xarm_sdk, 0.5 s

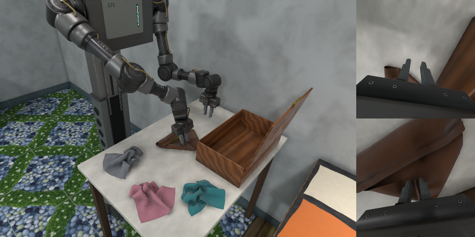R 492 69 18, 14 10 -98, 16 98 12, 20. L 480 277 92, 0 0 -100, 100 4 0, 26. Base. Camera 1098 -664 822, -55 61 -57, 72 69 4
right.set_servo_cartesian([491.5, 69.5, 18.5, 172.8, 6.9, 169.8])
right.set_gripper_position(157)
left.set_servo_cartesian([480.5, 277.3, 92.2, 180.0, 0.0, 92.5])
left.set_gripper_position(202)
base.move(0.0, 0.0, 0.0)

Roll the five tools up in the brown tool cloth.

right.set_servo_cartesian([491.8, 69.5, 18.1, 172.7, 7.0, 169.9])
right.set_gripper_position(2)
